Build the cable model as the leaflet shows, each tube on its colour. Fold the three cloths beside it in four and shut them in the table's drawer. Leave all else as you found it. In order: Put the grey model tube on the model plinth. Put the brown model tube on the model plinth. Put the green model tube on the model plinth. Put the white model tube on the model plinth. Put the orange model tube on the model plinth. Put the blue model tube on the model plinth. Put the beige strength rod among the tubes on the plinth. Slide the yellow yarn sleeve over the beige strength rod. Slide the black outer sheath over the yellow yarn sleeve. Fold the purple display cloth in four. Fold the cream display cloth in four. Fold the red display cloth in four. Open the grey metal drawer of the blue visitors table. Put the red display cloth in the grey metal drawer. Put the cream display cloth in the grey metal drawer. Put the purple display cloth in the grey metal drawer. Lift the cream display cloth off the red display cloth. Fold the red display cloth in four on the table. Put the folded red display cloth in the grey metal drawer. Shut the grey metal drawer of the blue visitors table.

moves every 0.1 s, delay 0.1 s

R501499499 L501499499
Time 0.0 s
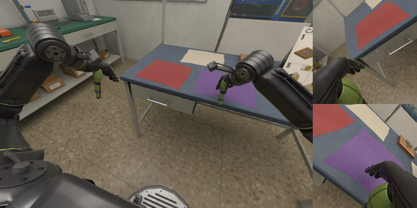C545 R573587350500600500535500594096t515488623i521606624m504606625r487607622l472604602e608567270 L450571347501600501465501406096t515512623i521394624m504394625r488393622l472396602e384567297 E519545

E490497
E466488
L500498498 E433477
E401466
E381460
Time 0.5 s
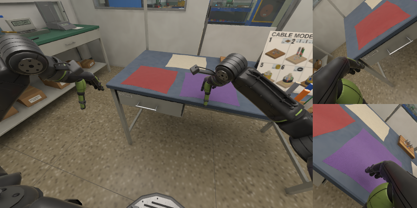C540 R544588363500600500513500599096t515488623i521606624m504606625r487607622l472604602e596568293 L425573332500600501487501401096t515512623i521394624m504394625r488393622l472396602e372568268 E506541

E378458
E391463
E421473
hold
R501499499
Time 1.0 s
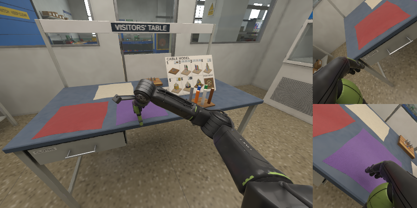C530 R471592367500600500461500592096t515488623i521606624m504606625r487607622l472604602e551572331 L383577280500600501539501408096t515512623i521394624m504394625r488393622l472396602e369572199 E476530

hold
hold
hold
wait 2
E503507
E512529
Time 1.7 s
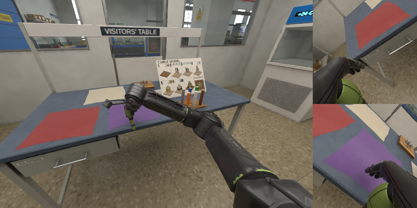C530 R468592366500600500460500591096t515488623i521606624m504606625r487607622l472604602e549572332 L382577277500600501540501409096t515512623i521394624m504394625r488393622l472396602e370572196 E475530

E525561
E538592
E546610
E545608
E536585
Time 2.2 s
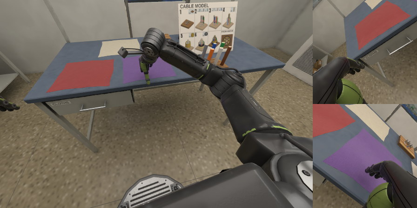C555 R494583374500600500477500597096t515488623i521606624m504606625r487607622l472604602e567563326 L393568302500600501523501403096t515512623i521394624m504394625r488393622l472396602e366563225 E486556

E521552
hold
hold
hold
hold
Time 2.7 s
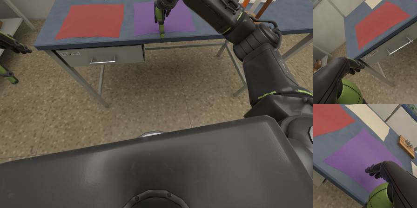C566 R504580377500600500484500599096t515488623i521606624m504606625r487607622l472604602e574560324 L398565313500600501516501401096t515512623i521394624m504394625r488393622l472396602e366560237 E490566

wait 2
R501498499
R501495499e500497500 L501495499e500497500
R501490499e500492500 L501490499e500492500
R501485499e501486500 L502485500e500486500
R501481499e501482500 L502481500e500482501
R502476499e500479500 L501475499e500481503
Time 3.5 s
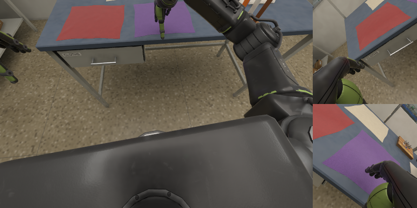C566 R504579377500600500484500599096t515488623i521606624m504606625r487607622l472604602e574559324 L399564313500600501516501401096t515512623i521394624m504394625r488393622l472396602e366559238 E490566

R502474499e499478500 L501473499e501480504
R501475499e499477500 L501474499e500478502
R500477500e499477500 L501476499e500478501
R501478500e500479500 L501478499e500478500
R501479499e500480500 L501479500e500480499
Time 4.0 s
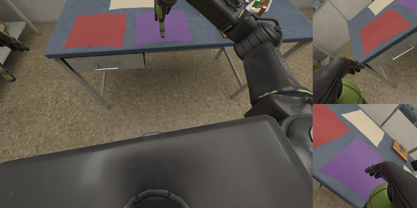C566 R504578377500600500484500599096t515488623i521606624m504606625r487607622l472604602e574559324 L399563313500600501516501401096t515512623i521394624m504394625r488393622l472396602e366560239 E490566

R501479499e500480500 L501479499e500479499
R501479499e500480500 L501479499e500480499
R501479499e500480500 L501478499e500480500
R501478499e500479500 L501477499e500480501
R501478499e500479500 L502478499e500480501
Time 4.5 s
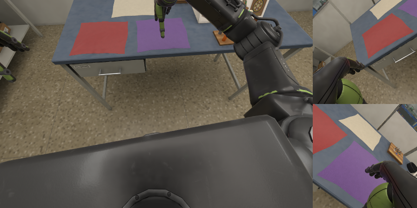C566 R504578377500600500484500599096t515488623i521606624m504606625r487607622l472604602e574558324 L398563313500600501516501401096t515512623i521394624m504394625r488393622l472396602e366559239 E490566

R502480499e500480500 L502480499e500480500
R502479499e500481500 L501479499e500480500
R501480499e500481500 L501479499e500481500
R500479499e499480500 L501479499e500481500
R501478499e499479500 L501478499e500480500
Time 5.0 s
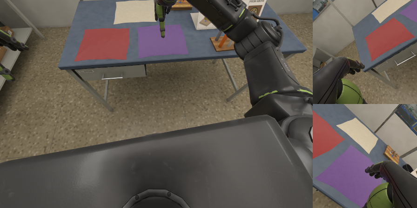C566 R504578377500600500484500599096t515488623i521606624m504606625r487607622l472604602e574558324 L399563313500600501516501401096t515512623i521394624m504394625r488393622l472396602e366559239 E490566

R501478499e500479500 L501478499e500478500
R501479499e500480500 L501479499e500480500
R502480499e500481500 L501479499e500481500
R502479499e500481500 L502479499e500480501
R501481499e500482500 L502481499e500482500
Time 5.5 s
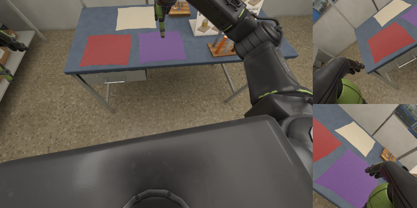C566 R504578377500600500484500599096t515488623i521606624m504606625r487607622l472604602e574558324 L399563313500600501516501401096t515512623i521394624m504394625r488393622l472396602e366559238 E490566

R501485499e500484499 L501485499e500483497
R501491499e500489499 L501491499e500487496
Le500495498
hold
hold
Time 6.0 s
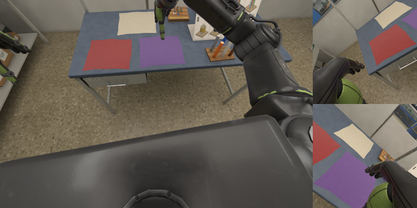C566 R504580377500600500484500599096t515488623i521606624m504606625r487607622l472604602e574561323 L399565313500600501516501401096t515512623i521394624m504394625r488393622l472396602e366560237 E490566

hold
hold
R506499496500498500500
R513501492500495500500
R520502488500492500500
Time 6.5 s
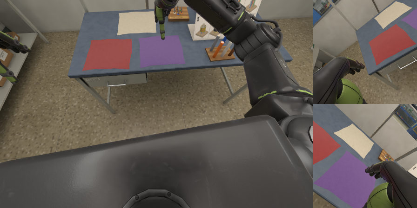C566 R505580376500600500483500599096t515488623i521606624m504606625r487607622l472604602e575561323 L399565313500600501516501401096t515512623i521394624m504394625r488393622l472396602e366560237 E490566

R526503485500489501500
R533504480500486501500
R538504477500484500500
R539504476500483500500
R539505476499483500500
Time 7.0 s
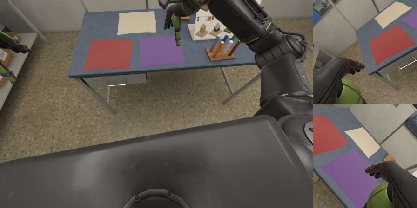C566 R521583366500600501459499591096t515488623i521606624m504606625r487607622l472604602e598564311 L399565313500600501516501401096t515512623i521394624m504394625r488393622l472396602e366560237 E490566

R539506476499483500500
R540506475499482500500
R540505475499482501500
R539505476500483501500
R539505476500483500500
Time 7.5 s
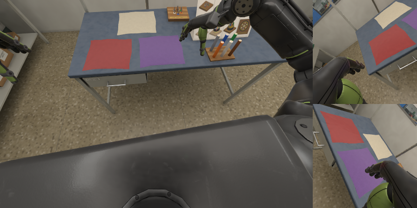C566 R542586353499600500432499573096t515488623i521606624m504606625r487607622l472604602e618561290 L399565313500600501516501401096t515512623i521394624m504394625r488393622l472396602e366560237 E490566

R540505476499483500500
R540505476499483500500
R539506476500483500500
R539506476500483500500
R539505475500483500500
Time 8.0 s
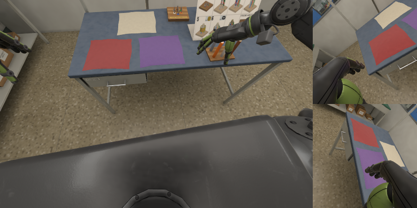C566 R562590340499600500412499548096t515488623i521606624m504606625r487607622l472604602e629549269 L398565313500600501516501401096t515512623i521394624m504394625r488393622l472396602e366560237 E490566

R539505475499482500500
R539506475499482500500
R538506476500482500500e502484479
R538505476500482499500
R535505478500484499500
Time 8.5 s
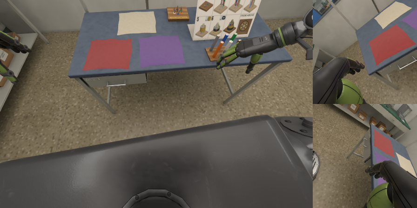C566 R583593327499600500402499518096t515488623i521606624m504606625r487607622l472604602e630537255 L398565313500600501516501401096t515512623i521394624m504394625r488393622l472396602e366560238 E490566

R530505481499486500500
R525503484499488500500
R520502487500491499500
R516502490500493499500
R510501493500495500500
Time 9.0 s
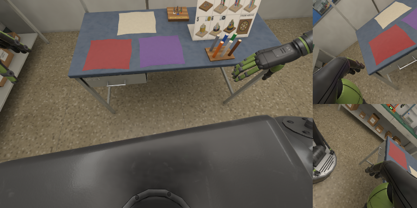C566 R597595319500600500400500496096t515488623i521606624m504606625r487607622l472604602e630534251 L398565313500600501516501401096t515512623i521394624m504394625r488393622l472396602e366560238 E490566

R505500496
hold
hold
hold
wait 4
E495491
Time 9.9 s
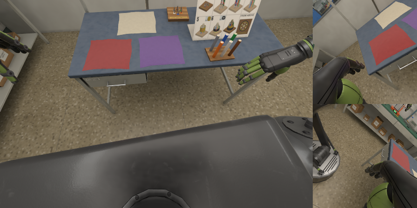C566 R599596317499600500400499493096t515488623i521606624m504606625r487607622l472604602e630534251 L398565313500600501516501401096t515512623i521394624m504394625r488393622l472396602e366560238 E490566

R500499499 E482467
E464436
E451414
E448410
E459430
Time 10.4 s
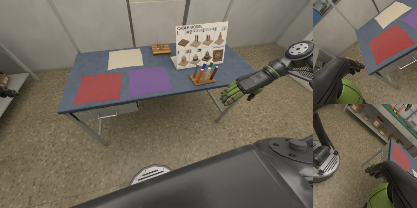C548 R583601329499600500403499475096t515488623i521606624m504606625r487607622l472604602e625539269 L386570289500600501533501406096t515512623i521394624m504394625r488393622l472396602e367566209 E480548

hold
hold
hold
hold
hold
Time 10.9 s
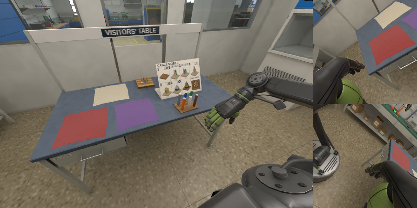C540 R575604334499600500405499467096t515488623i521606624m504606625r487607622l472604602e621542278 L382573278500600501541501409096t515512623i521394624m504394625r488393622l472396602e369569197 E475540

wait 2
B502500499
B507499495
R499499500 B514498490
B521496484
B529495479
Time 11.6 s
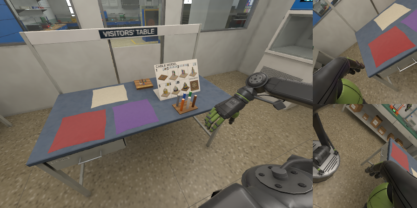C540 R574604334499600500405500467096t515488623i521606624m504606625r487607622l472604602e621542279 L382573279500600501541501409096t515512623i521394624m504394625r488393622l472396602e369569199 E475540

B536493474
B542492470
B547491466
B552490463
B555489460
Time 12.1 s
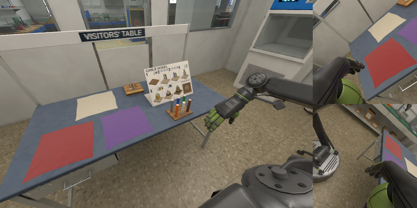C540 R574604334500600500405500467096t515488623i521606624m504606625r487607622l472604602e622542278 L382573278500600501541501409096t515512623i521394624m504394625r488393622l472396602e369569198 E475540

B559488457
B562488455
B564487453
B564487453
B565487453
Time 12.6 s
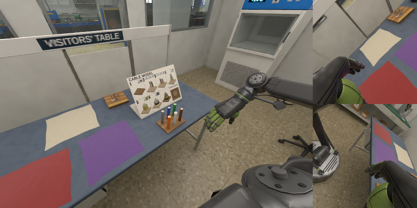C540 R575604334500600500405500467096t515488623i521606624m504606625r487607622l472604602e622542278 L382573278500600501541501409096t515512623i521394624m504394625r488393622l472396602e370569197 E475540

B564487454
B561488456
B558488457
B556489459
B551490463
